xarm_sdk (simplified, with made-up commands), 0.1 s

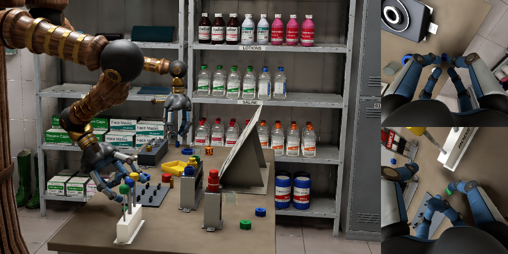R 458 -119 59, 63 -23 -74, -69 27 -67, 45, tips 0 -91 179, 25 0 179, 0 -26 118, -25 0 179. L 485 717 69, 0 0 -100, -92 39 0, 28, tips 0 24 179, 24 0 179, 0 -24 179, -24 0 179. Base. Camera 872 -1638 601, -14 97 -21, 99 14 1
right.set_servo_cartesian([458.2, -119.1, 58.6, -138.0, 0.3, -110.8])
right.set_gripper_position(195)
right.move_thumb(0.0, -90.8, 178.9)
right.move_index(24.9, 0.4, 178.9)
right.move_middle(0.0, -26.4, 118.0)
right.move_ring(-24.9, -0.3, 178.7)
left.set_servo_cartesian([484.8, 716.6, 69.2, -180.0, 0.0, -112.9])
left.set_gripper_position(121)
left.move_thumb(0.0, 23.7, 178.7)
left.move_index(23.8, 0.0, 179.1)
left.move_middle(-0.1, -23.7, 179.0)
left.move_ring(-23.9, 0.3, 178.6)
base.move(0.0, 0.0, 0.0)

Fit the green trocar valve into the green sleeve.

right.set_gripper_position(193)
right.move_thumb(0.0, -91.0, 178.9)
right.move_index(24.8, 0.4, 178.9)
right.move_middle(0.0, -26.6, 114.1)
right.move_ring(-25.1, -0.3, 178.7)
left.move_thumb(0.0, 23.9, 178.7)
left.move_index(23.7, 0.0, 179.1)
left.move_middle(-0.2, -22.8, 178.3)
left.move_ring(-23.8, 0.3, 178.6)
base.move(0.0, -0.1, 0.0)
